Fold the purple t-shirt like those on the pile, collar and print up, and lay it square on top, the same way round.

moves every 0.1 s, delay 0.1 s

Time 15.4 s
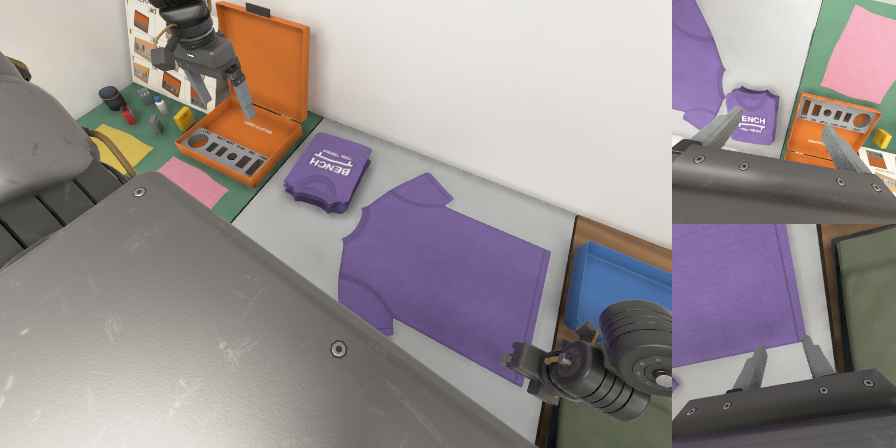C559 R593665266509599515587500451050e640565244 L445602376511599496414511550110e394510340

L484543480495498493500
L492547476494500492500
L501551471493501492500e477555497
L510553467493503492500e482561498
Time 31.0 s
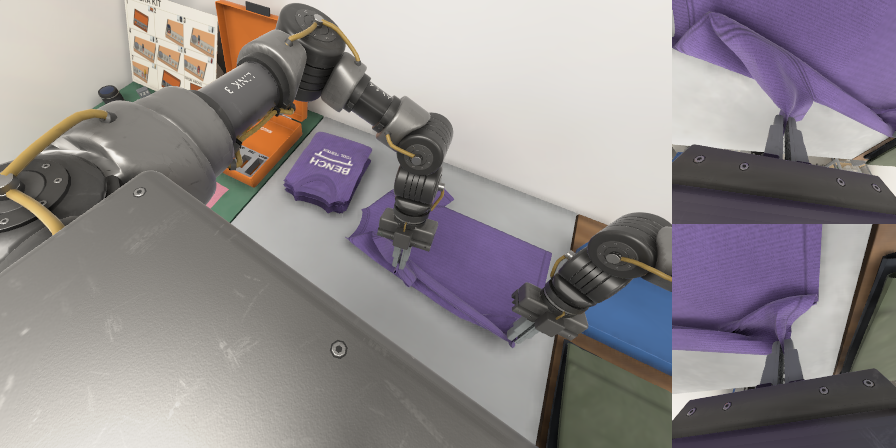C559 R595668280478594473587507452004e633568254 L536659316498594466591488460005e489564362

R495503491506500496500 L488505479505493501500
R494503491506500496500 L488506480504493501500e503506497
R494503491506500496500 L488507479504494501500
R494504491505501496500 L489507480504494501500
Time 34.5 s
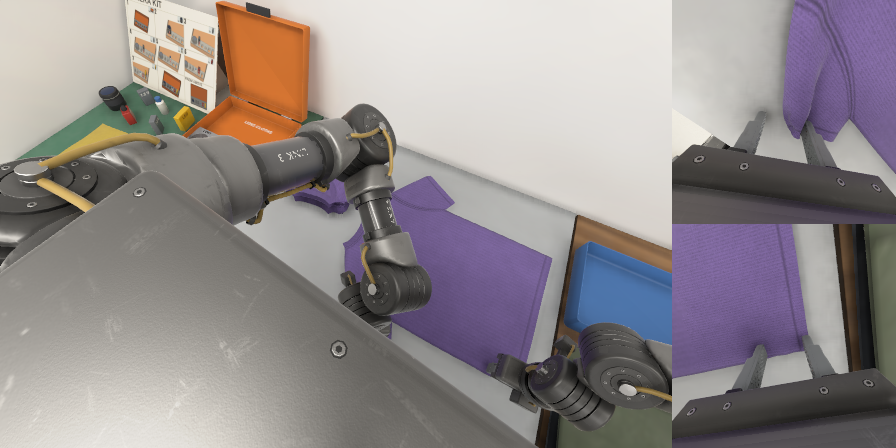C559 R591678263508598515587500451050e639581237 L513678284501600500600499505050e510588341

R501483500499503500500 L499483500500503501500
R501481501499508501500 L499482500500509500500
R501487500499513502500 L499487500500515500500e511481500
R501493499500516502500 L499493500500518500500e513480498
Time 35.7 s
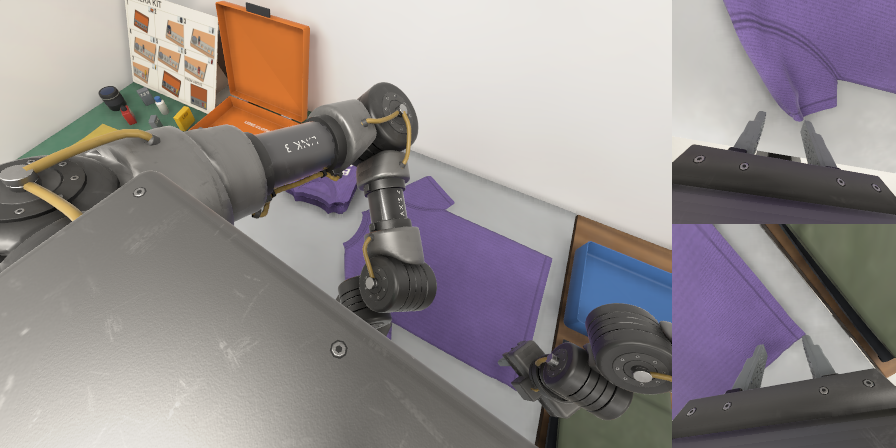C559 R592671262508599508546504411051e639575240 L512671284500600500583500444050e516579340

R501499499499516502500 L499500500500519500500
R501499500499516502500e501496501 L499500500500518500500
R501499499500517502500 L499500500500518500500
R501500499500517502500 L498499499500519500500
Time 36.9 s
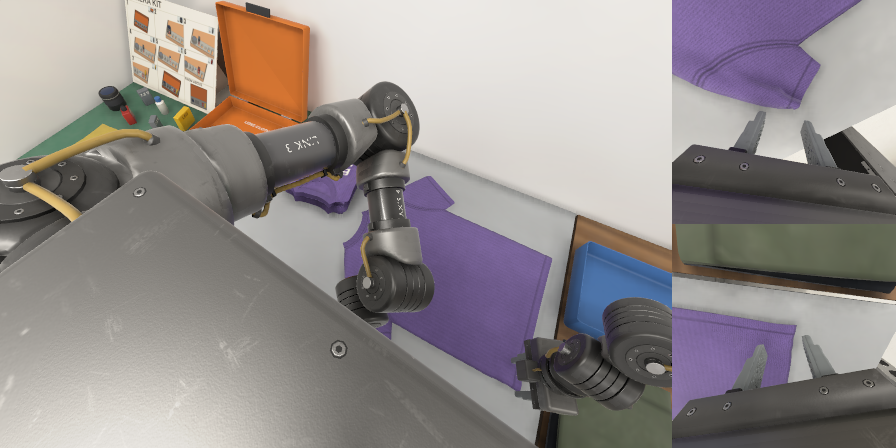C559 R594670262503600502478502402051e641574236 L511671284500600500519500402050e516578340

R501499500499517502500 L499499500500518500500
R501499500499516502500e502497498 L499500500500517500500
R501500499500514501500 L499500500500515500500
R501500499500510501500 L499500500500512500500
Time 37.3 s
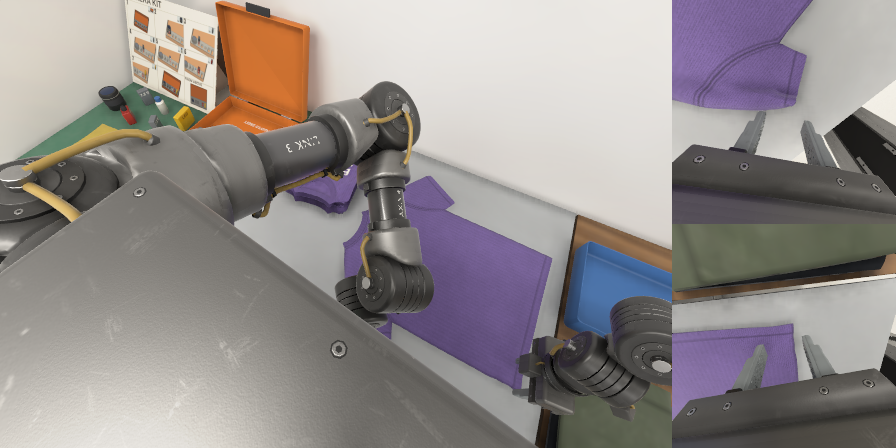C559 R595670262501600500457501410051e642573235 L511670284500600500496500400050e517578340

R500500499500507501500 L499499500500509500500
R500500500500504501500
hold
hold
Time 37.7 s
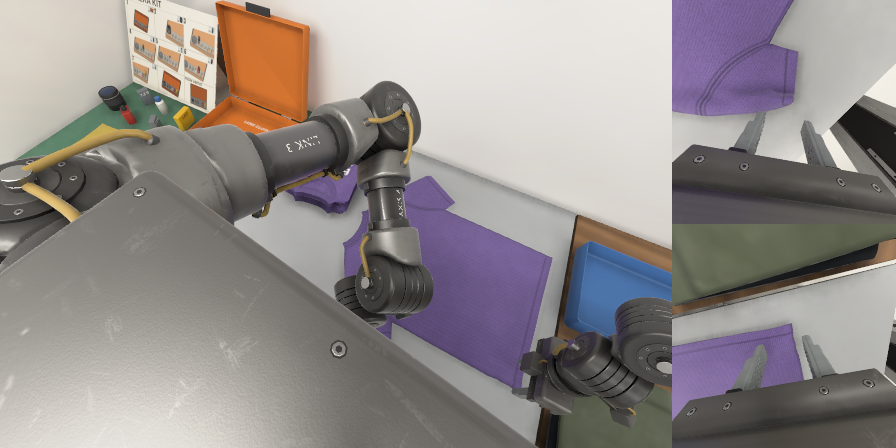C559 R595670261500600500451500413051e642574234 L511670284500600500487500401050e517578340

R501502501500500500482 L507503501500497500482
R501504501 L515505503500494500500
R502506501 L519506504500493500500
R502506501 L519506504500493500500
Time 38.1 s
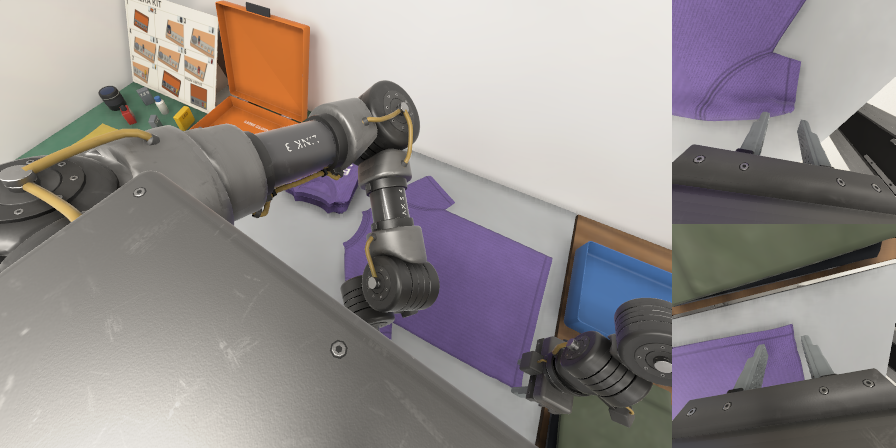C559 R595671262499600500451500413034e642575234 L515672285500600500494500400032e516578340

R502506501 L519506504499492500500
R501507500 L518506504500493500500
R500509500 L512509503500495500500
R500512500 L505511500
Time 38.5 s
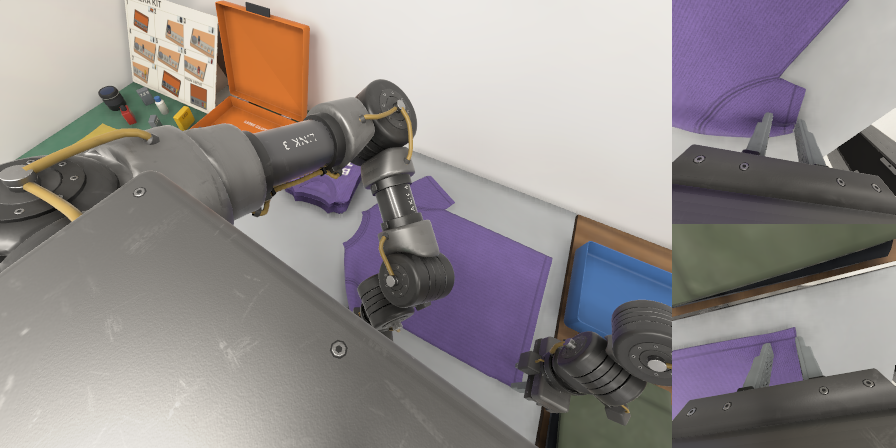C559 R596674262500600500451500413033e642577233 L522675286500600500503500400032e516579341

R500511500 L500511500
R500508500 L499509500
R500506500 L500506500
R500504500 L500504500
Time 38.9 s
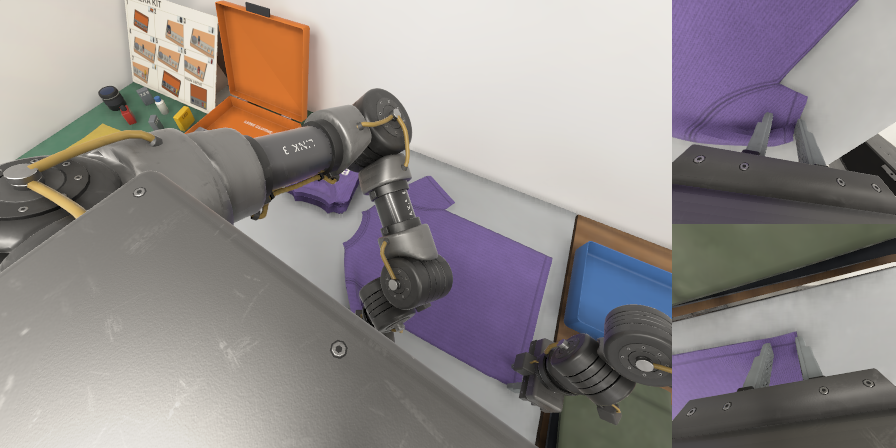C559 R596678262500600500451500413033e641579233 L522678286500600500503500400032e514582341

R500502500
hold
hold
R501502503499500500490 L500504504500500500490
R503502506499500500490 L499504506500500499490
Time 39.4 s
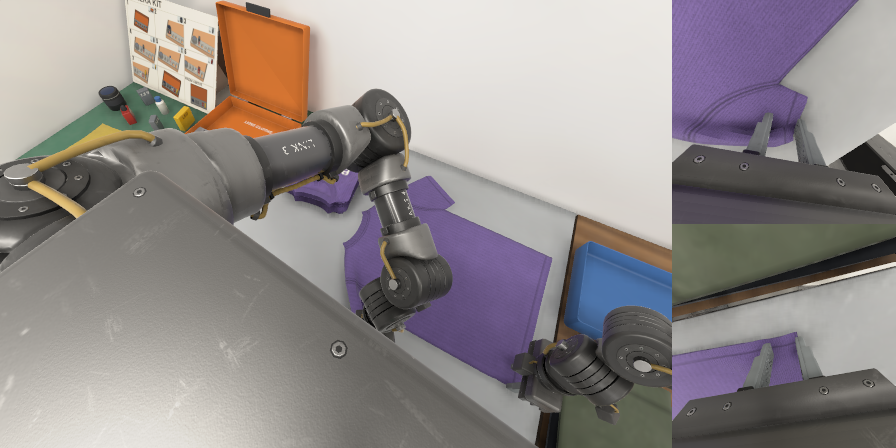C559 R596678262500600500451500413032e641579233 L522678286500600500503500400032e514582341

R503502506500500500490 L499503506501500499490
hold
R500502500500500500493 L501504503501500500492
hold
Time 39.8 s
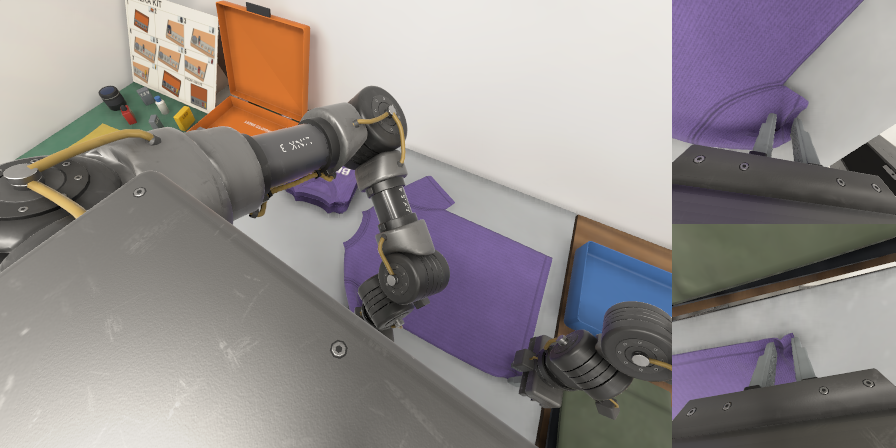C559 R597678264500600500451500413016e641579234 L522678287500600499503499400022e513582342

hold
hold
hold
R501502503499500501492 L500504505501500500492
R502502505499500501492 L500504508501500500492
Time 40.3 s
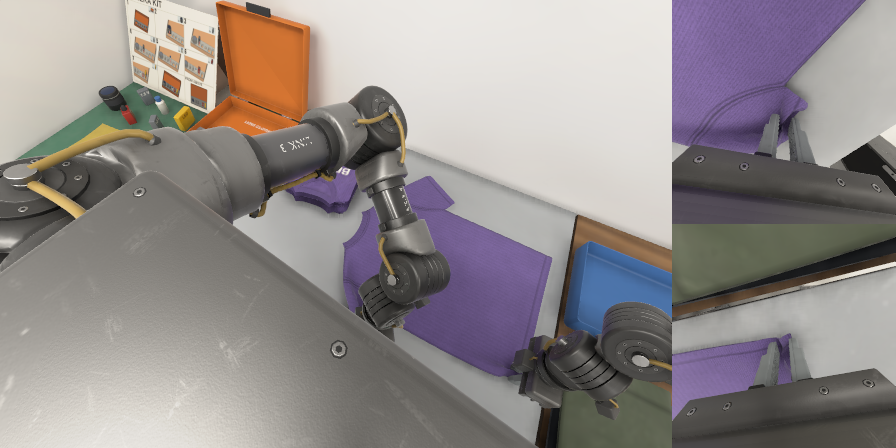C559 R597678264500600501451501413009e641579234 L522678288500600499503499400009e513581342

R502502504500500500495
R501502503500500500500 L500504505
hold
hold
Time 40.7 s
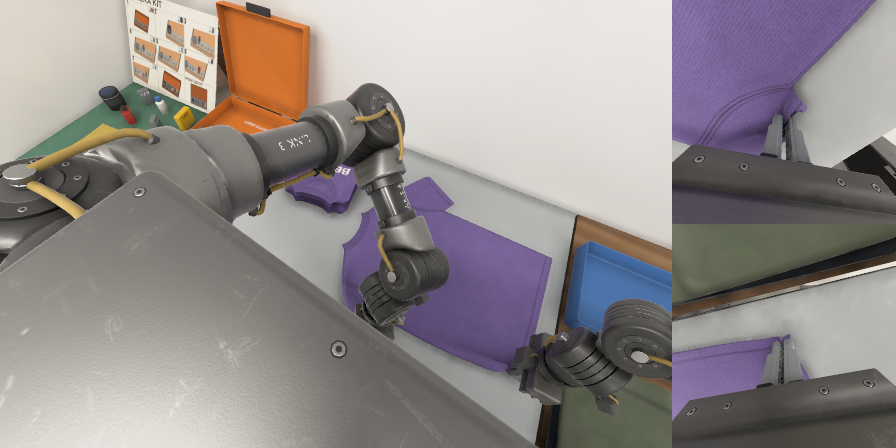C559 R597678265500600500451500413003e641579234 L522678289500600499503499400007e512581343

hold
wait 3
R501500501499500501500 L500498503500503500500
R501497501498500501500 L500493503499506500500
R501494502497500501500 L502486505497508500500
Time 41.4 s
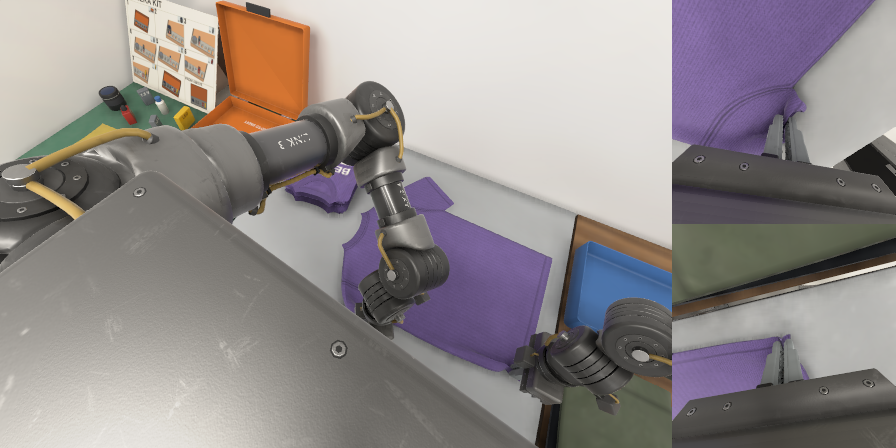C559 R597678265499600499451499413003e641578234 L522677290500600499500499400006e512580344

R501492503497500502500 L503482506497509500500
R502491504497500502500 L505480509497510500500
R503491504497500502500 L505482510497509500500
R503492505497500501500 L508483513497509500500
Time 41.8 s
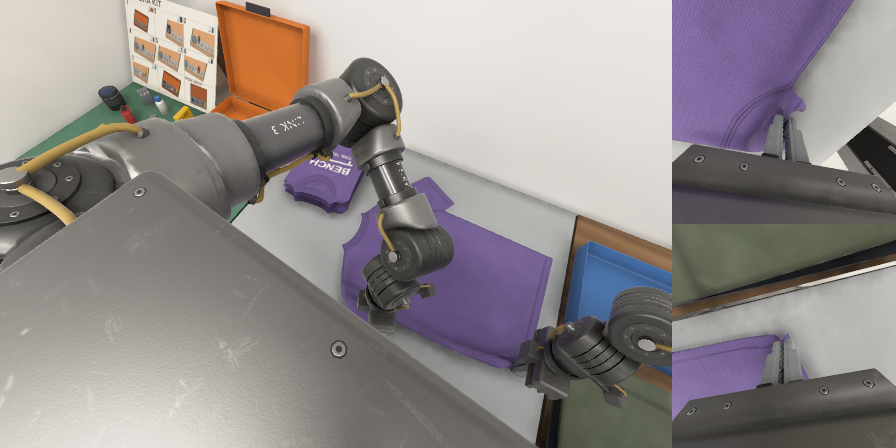C559 R598674266497600495451494413003e641576236 L524669293499600495487495401005e509572349

R503493506497500501500 L508485514497508500500
R503494508497500501500e499491508 L509486515497508500500
R504494508497500502500 L509487516497508500500
R504495507 L509489517497508500500
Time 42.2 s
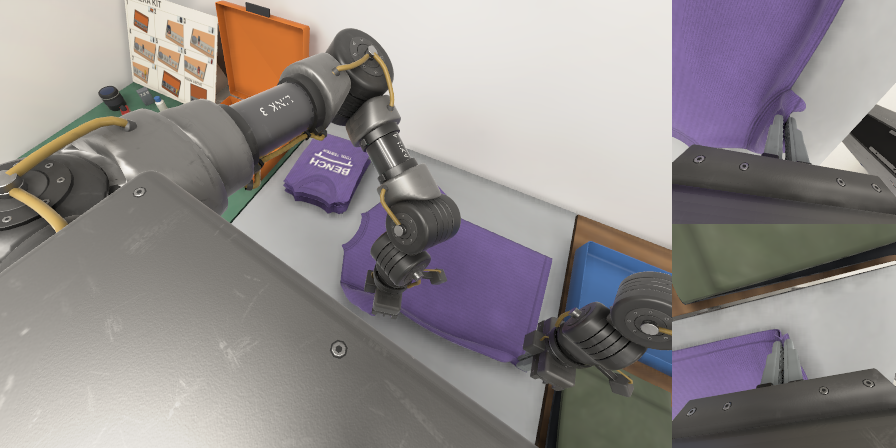C559 R599672269495599491451490413003e640573239 L527664299498600491476491403005e505566353

R504495507498500501500 L510490517497507500500
R504495508498500501500 L510491518497507500500
R505496508497500502500 L510492518498507500500
R505497508 L510494519498507500500
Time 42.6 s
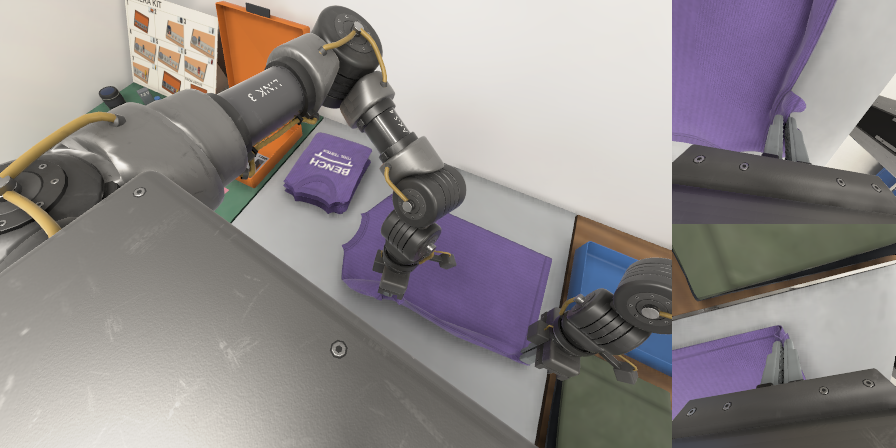C559 R601670272493599488452486414003e640571241 L531660306497599487466487407005e501561357

R505497508498500501500 L511495519498507500500
R504497508498500501500 L511496519498507500500
R504498509497500501500 L511497519498507500500
R505498509497500501500 L511499519497507500500e500492501
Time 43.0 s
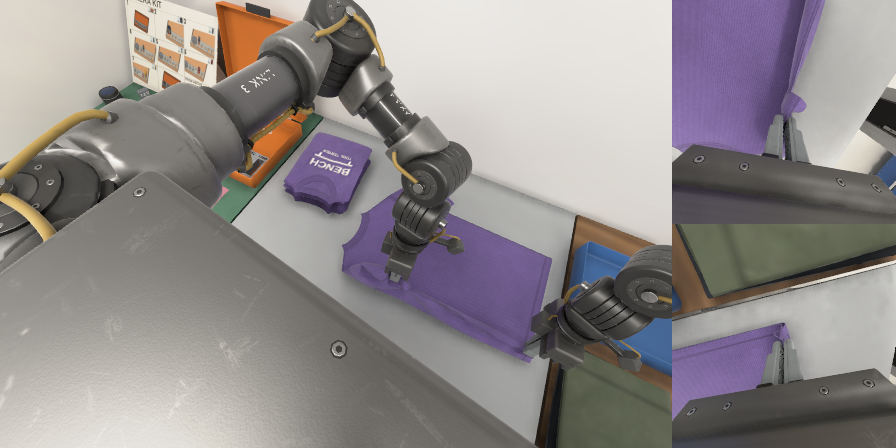C559 R603669276491598485452482414003e639570244 L536658314496599485457484411005e499558358

R505499508498500501500 L511500519497507500500
R505499508498500502500 L511501519498507500495
R504500508498500502500 L510502518498507500500
R505500508498500501500 L510503518498508500500
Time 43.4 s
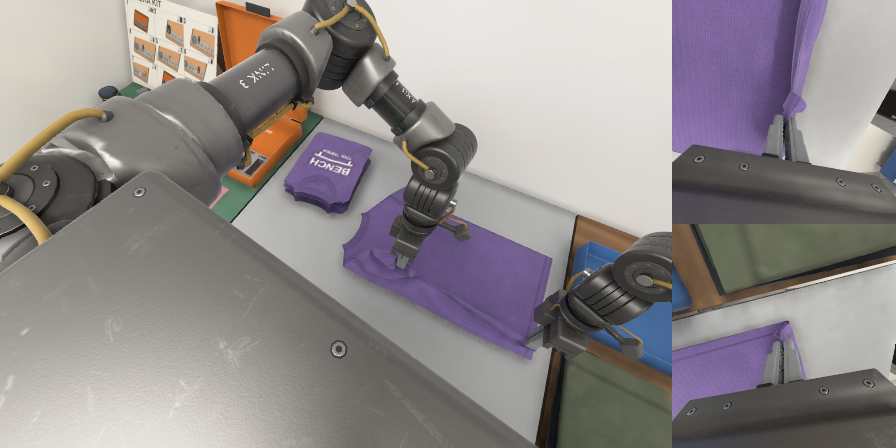C559 R605669279489598482452479415003e637569247 L540658321494598481448481417004e500556358

R504501508497500501500 L510505519497508500500
R504502508497500501500 L510507519497508500500
R504503508497500501500 L510508518497508500500
R504503507498500501500 L509509515498508499500
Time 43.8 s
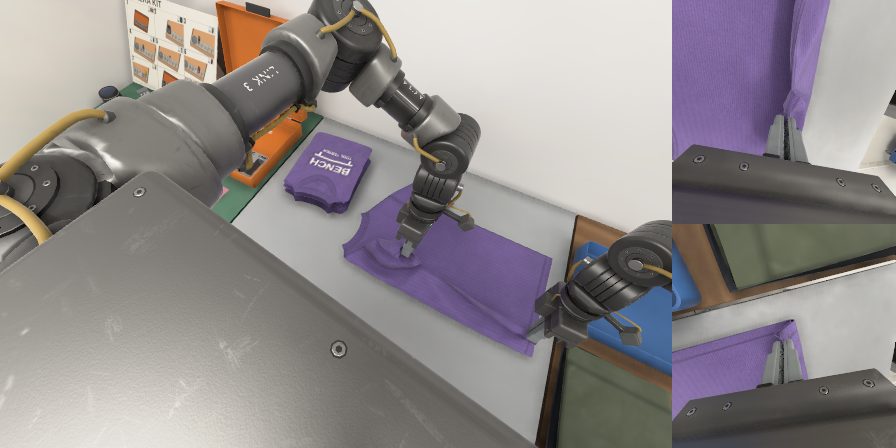C559 R607669282488597478453475416003e635570250 L544661329491597478439477424004e502557357

R504503505498500502500 L508509513498507500500
R503503504498500501500 L506508510498506500500
R501502503 L505506507499505500500
R500501502499500500500
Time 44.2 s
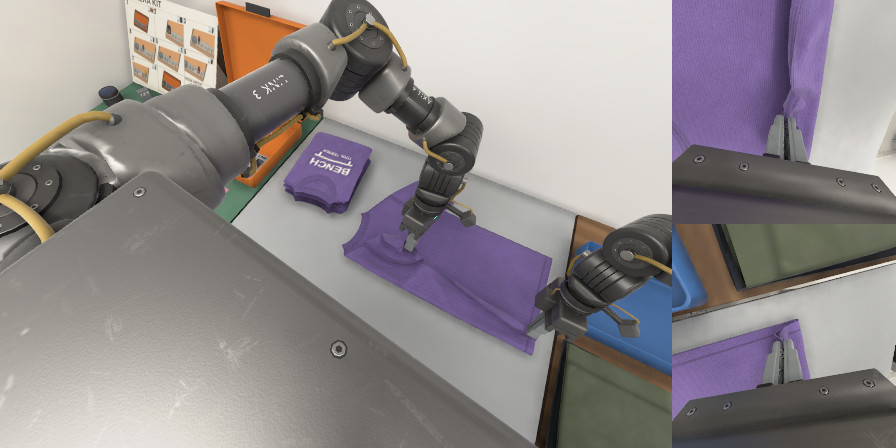C559 R608671284486596475453472416003e633571253 L547664333489597477433476430004e505559354

L500501501
hold
hold
hold
R500502500499500501500 L500504501499503500500
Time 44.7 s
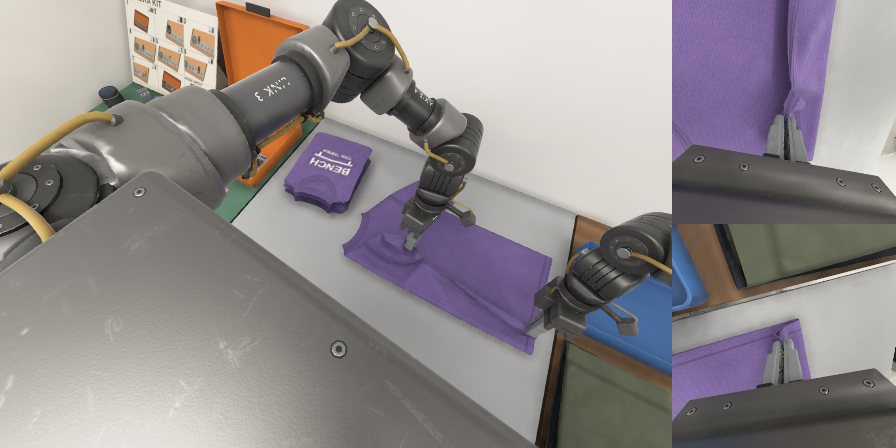C559 R608671284486596475453472416003e632571253 L547665333489597477433476430004e505559354

R500504500 L501509502498505500500
R500505500498500501500 L501512502498506500500
R501505501498500501500 L501512502498506500500
R500504500498500501500 L501511502498506500500
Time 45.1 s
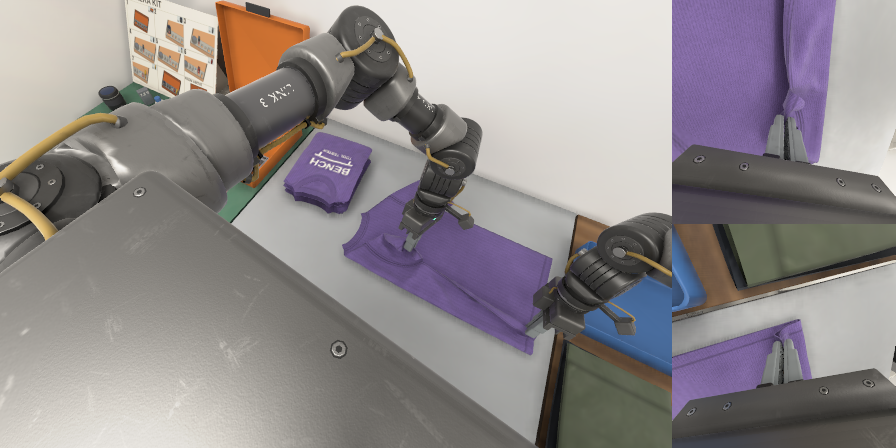C559 R608672285485595473453469417003e631572255 L547669334487596475428474436004e507562352

R500504500498500501500 L501511502498506500500
R500505500498500501500 L501511502498506500500e504514494
R500505500498500501500 L501510502498506500500e503515494
L501507501e502510496
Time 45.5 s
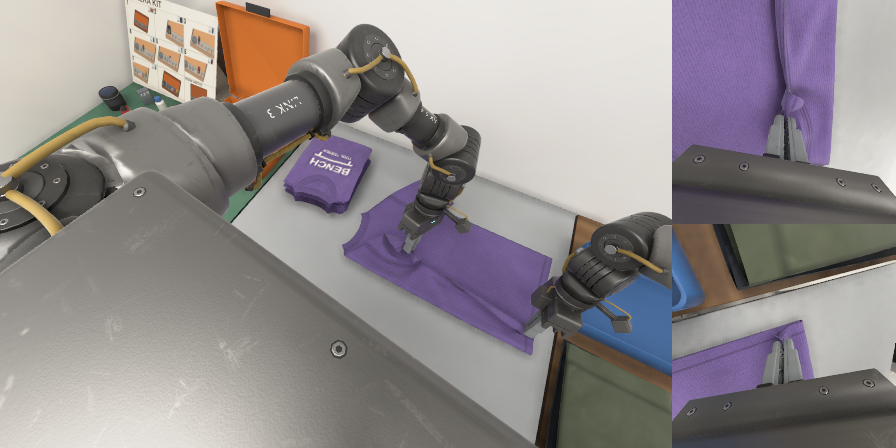C559 R608675285483594470454466418003e629574257 L548673335485595473423472443004e509567350

Le502503498
hold
hold
hold
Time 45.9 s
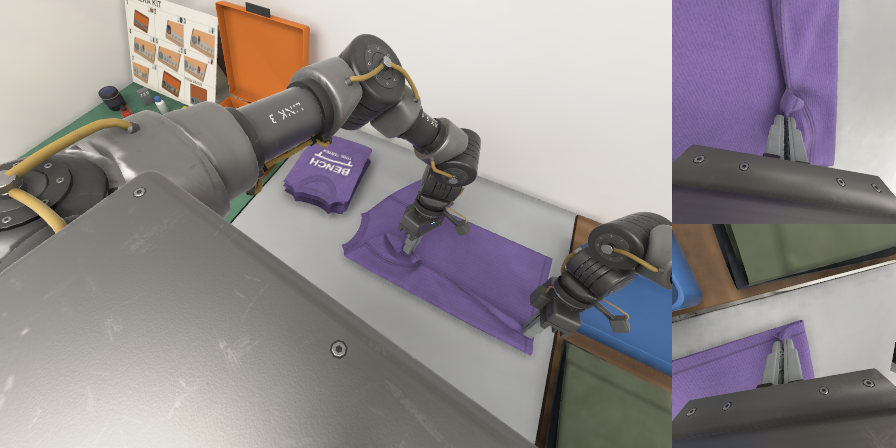C559 R608675285483594470454466418003e629574257 L548674335485595473422472444004e510567349

hold
R500498499500500500540 L499498499500500500540
R499496498500500500540 L499496498500500500540
R499494498500500500540 L499494499500500500540
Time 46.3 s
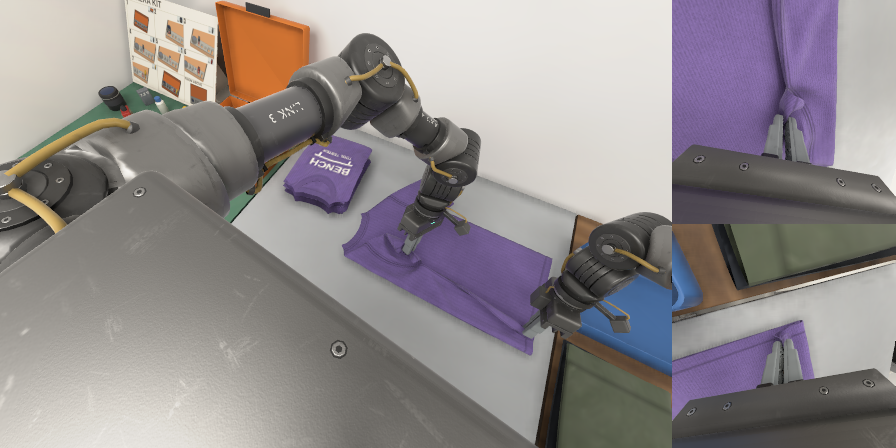C559 R608674284483594470454466418007e629573256 L548673335485595473422472444020e509567350

R499493499500500500540 L500493499500500500530
R501490502500500500530e501487504 L501490501
R502486504e501480506 L502486503
R503478506e502477505 L503478506
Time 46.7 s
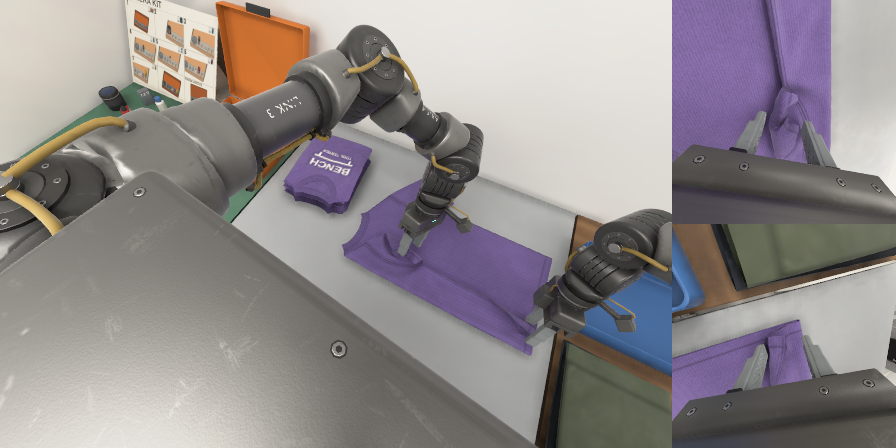C559 R608670285483594470454466418051e630569257 L548669335485595473422472444050e509564351

R504471507e503478503 L504471508
R505467509e501471505 L505467510
R505469509e499470506 L505469509
R503480507 L503480506
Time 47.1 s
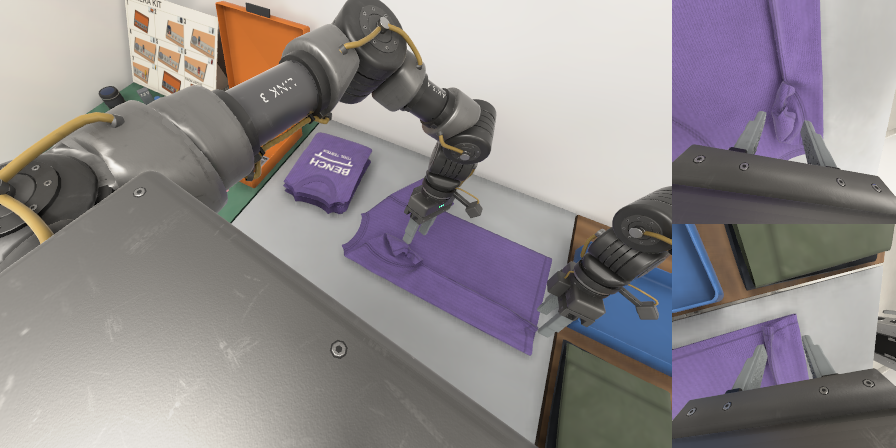C559 R610658288483594471454466418051e631558259 L550657339485595473422472444050e509555352

R501492503 L501492502
hold
hold
L500500500
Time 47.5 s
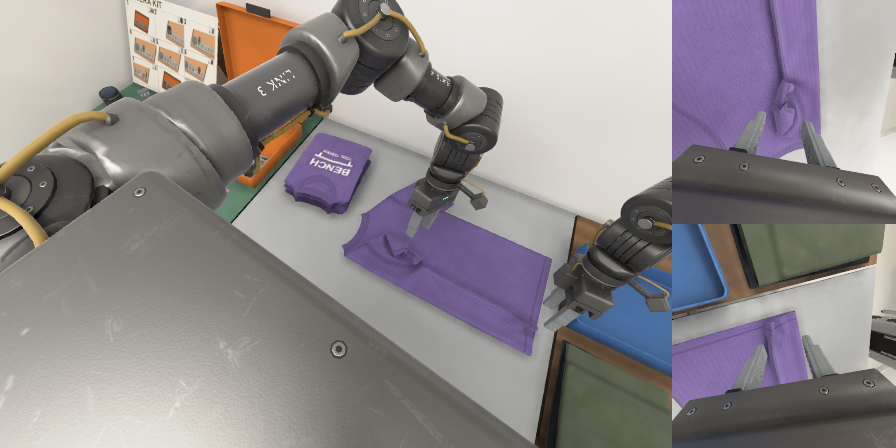C559 R611656289483594470454466418051e630557259 L550656339485595473422472444050e509554352

R500500499500500500530 L499500500500500500530
R500502499503500498500 L498502499503499498500
R500504500506500497500 L497504498507497496500
R501505500509500495500 L496506497510495494500
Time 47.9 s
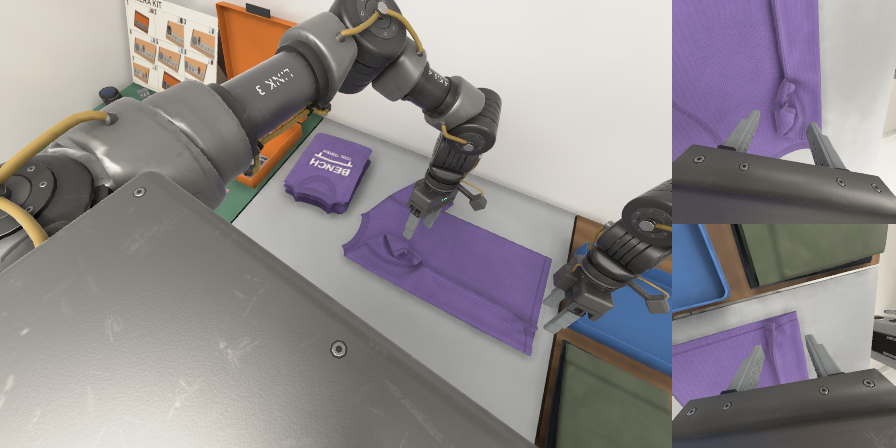C559 R611657289485595474453470417073e632557257 L550656339488597477422476441079e507554354

R501506500512500493500 L495507496513495492500
R501507499513500493500 L494508496514494491500
R500507499513500493500 L494508496514494491500
R500507500513500493500 L495507496514494491500
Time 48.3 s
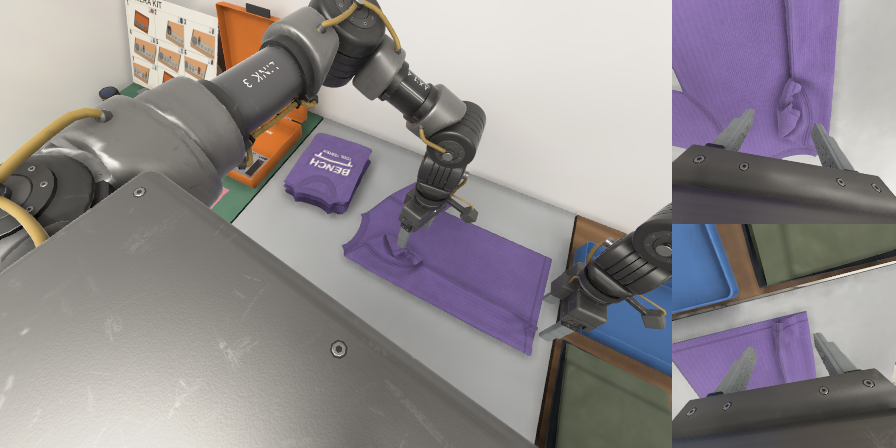C559 R611660289494599490451489413081e637557250 L548659338500600495426496433080e501554358

R500507501513500492500 L495508496514494491500
R501508500513500493500 L494508496514494492500
R501508499513500493500 L494508496514494492500
R501508499513500493500 L494508496515494492500
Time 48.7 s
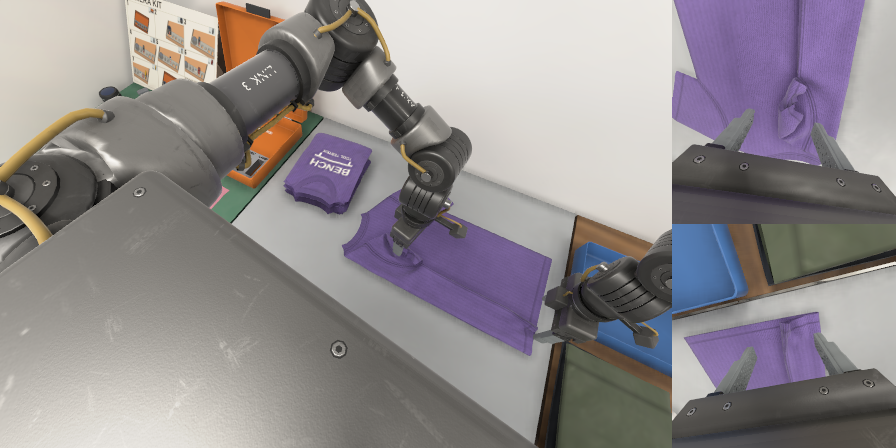C559 R611663289505600508451509413081e641560243 L545663336511598515433519428080e501557357

R501507500513500493500 L495508496515494491500
R501507500513500493500 L495508496515494491500
R501507500513500493500e503512488 L495508496513494492500
R501510500509500495500 L497511498509496494500
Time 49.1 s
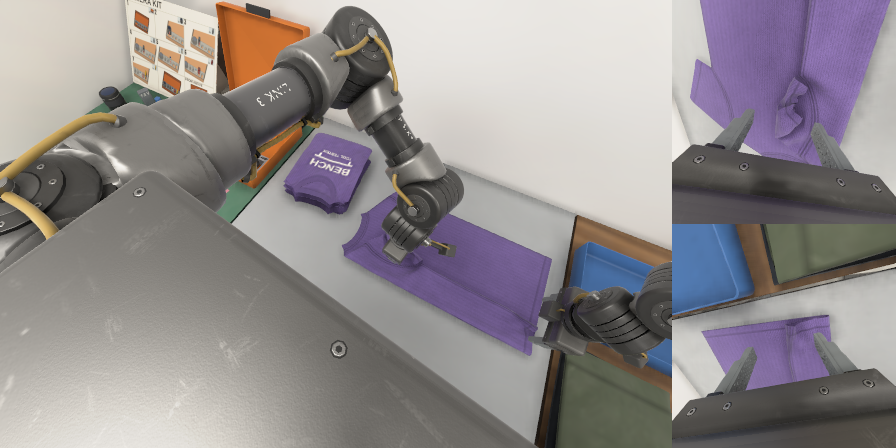C559 R612666289514595526453530417081e643565238 L543666335521591535443541429080e507563352

R502512502504500497500 L499514500505498497500e504519494
R503513506 L501515504e493521501
R503513508 L503514506e491517503
R504509509 L505509510
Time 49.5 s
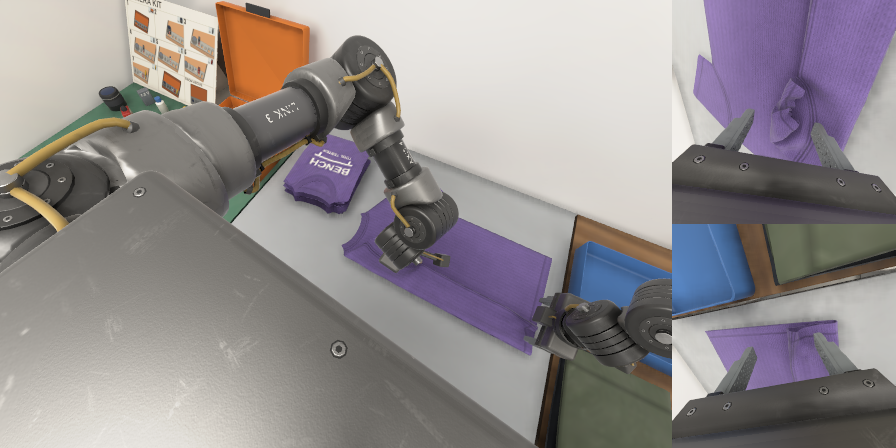C559 R613671291517594529454534418081e642569238 L544671335522589540445545430080e506570351

R505504509 L509504512
R506501509 L511500514
R505501510 L511500514
R505501510 L510500514
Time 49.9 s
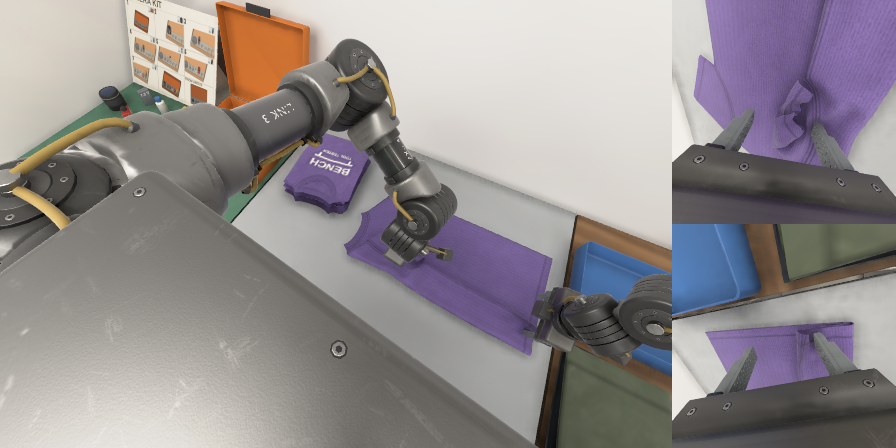C559 R615672295517594529454534418081e641569240 L547672341522589540445545430080e505570353

R504501509 L509500512
R504500506 L507499510
R503500504 L505500507
L503500503
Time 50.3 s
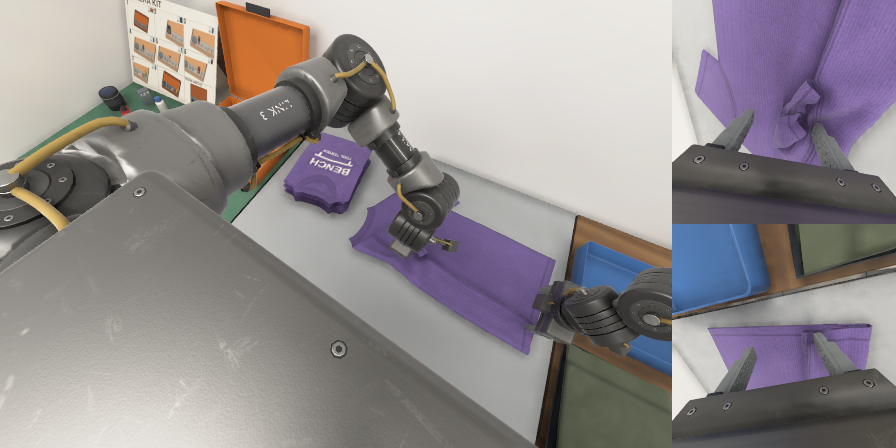C559 R616672297517594529454534418081e641570240 L550672345522589540445545430080e504569353

hold
L500500500
hold
hold
R501499502 L497500496
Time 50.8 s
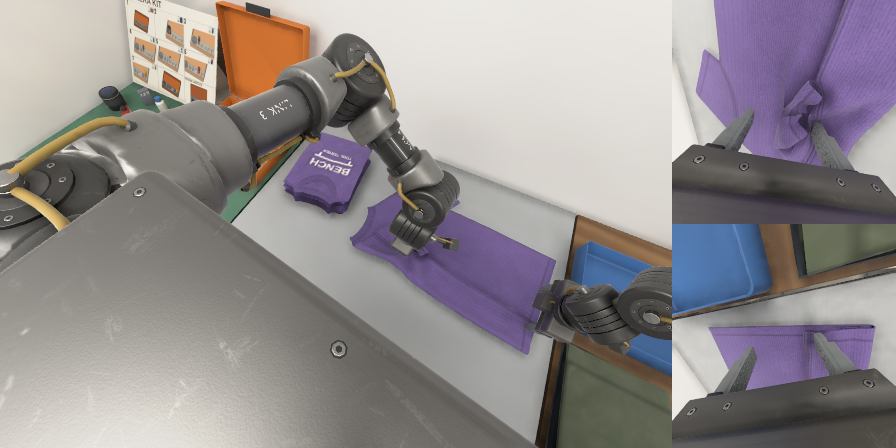C559 R617672297517594529454534418081e641570240 L551672345522589540445545430080e504569353

R503498505 L494500492
R504495508 L492500489
R504492508 L492500489
R505489510 L492500489
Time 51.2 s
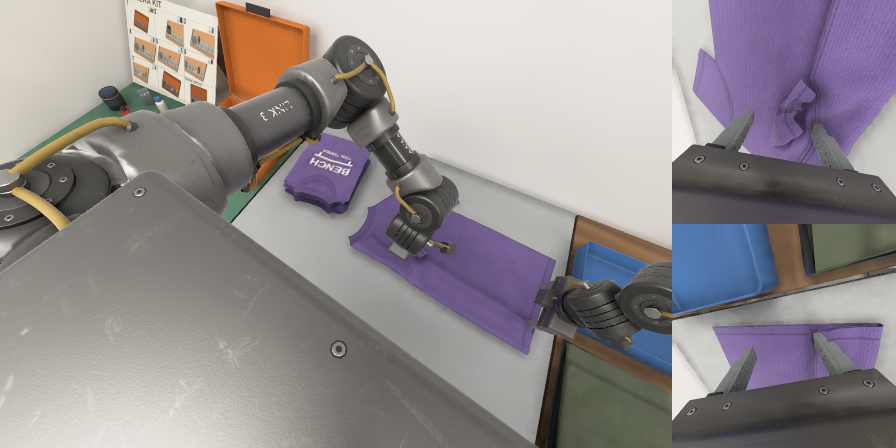C559 R618671300517594529454534418081e640568241 L548672341522589540445545430080e504570353

R506487511 L491500489
R506486511 L492500489
R506485510e501486504 L492500489
R504486509 L492500489
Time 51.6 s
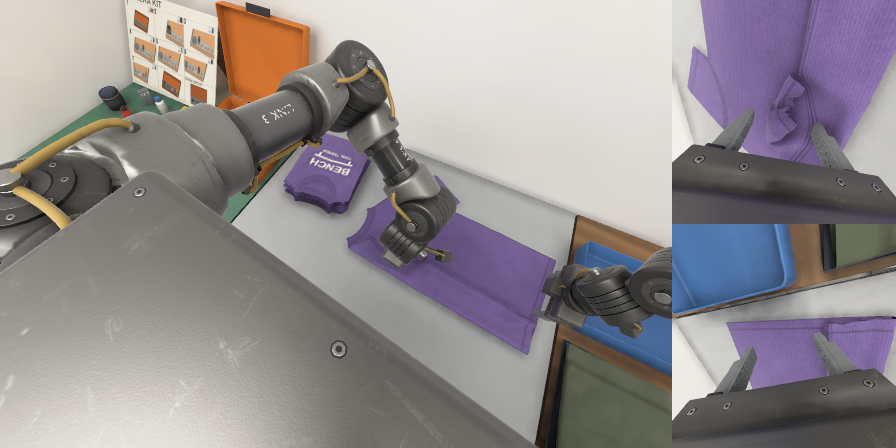C559 R620665304517594529454534418081e640564243 L545672337522589540445545430080e505571352

R504487507 L492500491
R502492504 L495500494
hold
hold
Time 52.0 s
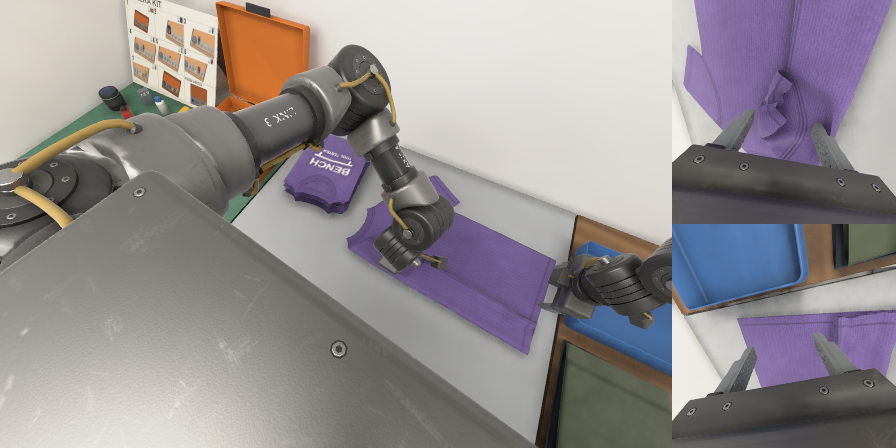C559 R621662306517594529454534418081e640562244 L543672334522589540445545430080e506572351

hold
hold
L497495497497500501460
L495491494494500503460
L494491494490499506460
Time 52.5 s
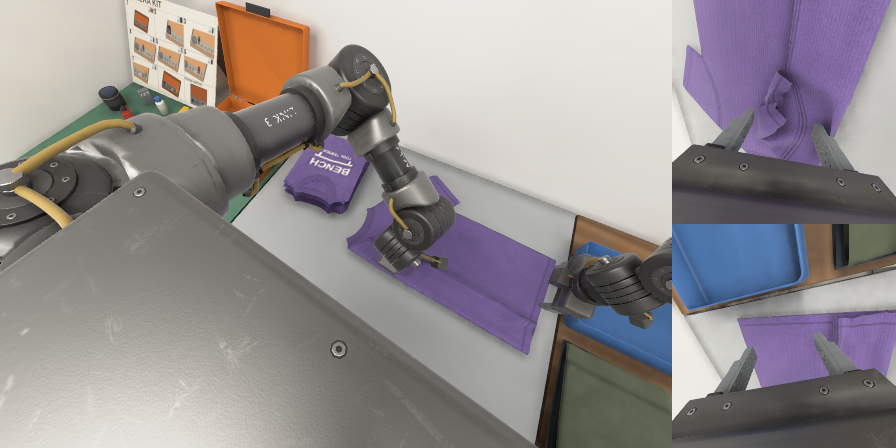C559 R621662306517594529454534418081e640562244 L542671334521590538444543429074e505570352

L495494494487498507460
L496499494485498508460
L496503494484498508472
L498508497485499507500
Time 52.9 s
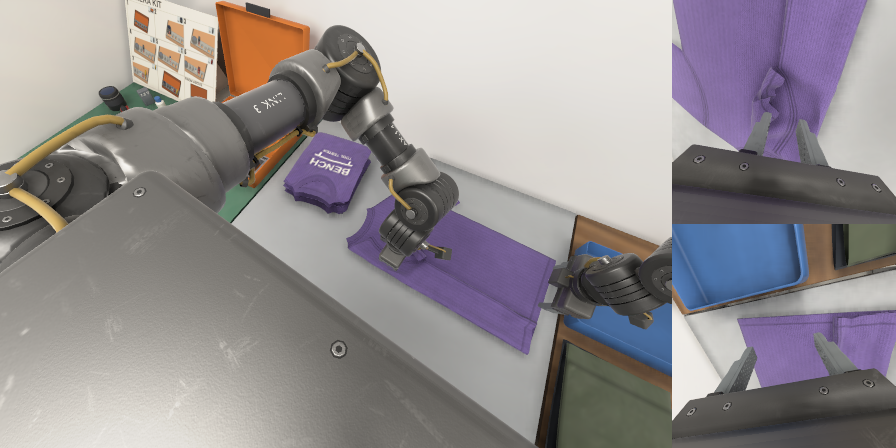C559 R621662306517594529454534418081e640562244 L540669331511597521443524422021e500567356

L500511500487499506500
L500514501493500504500
L500515500497500502500
L500513499
